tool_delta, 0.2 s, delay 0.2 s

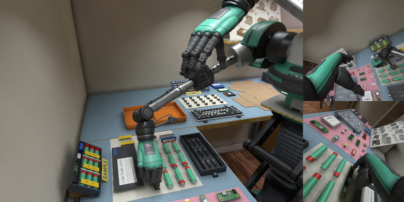R -1 508 482, 0 100 0, 22 0 -98, 15, tips 15 25 124, 15 66 125, 6 44 73, -10 40 64, -21 39 59. L 126 122 458, 0 100 0, 90 0 44, 96, tips 15 12 123, 21 -106 124, 4 -106 125, -13 -107 122, -28 -104 102. Base. Camera 531, -1 41 91, 100 3 0

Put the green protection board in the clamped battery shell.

R510498478500500500486t501507499i501495499m500500496r500500496l501500497 L500500500 B500500500
